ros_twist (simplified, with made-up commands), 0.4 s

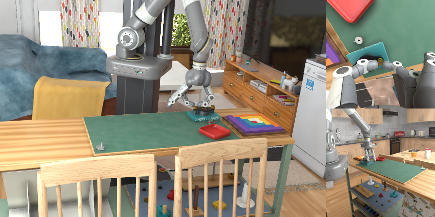R 315 442 908, 0 0 -100, 22 -97 0, 10, tips 0 -19 158, 30 117 163, 0 15 160, -30 117 163. Base. Camera 1933 750 1494, -90 -26 -35, -29 95 6

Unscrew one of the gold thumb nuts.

twist: {linear: {x: 0.001, y: 0.001, z: 0.001}, angular: {x: 0.00, y: 0.00, z: 2.06}}
gripper: {position: 0.000}
thumb: {thumb_x: 0.000, thumb_y: 0.000, thumb_z: 0.000}
index: {index_x: 0.000, index_y: -0.012, index_z: 0.008}
middle: {middle_x: 0.000, middle_y: 0.000, middle_z: 0.000}
ring: {ring_x: 0.000, ring_y: -0.002, ring_z: 0.002}
cmd_vel: {linear: {x: 0.000, y: 0.000}, angular: {z: 0.000}}
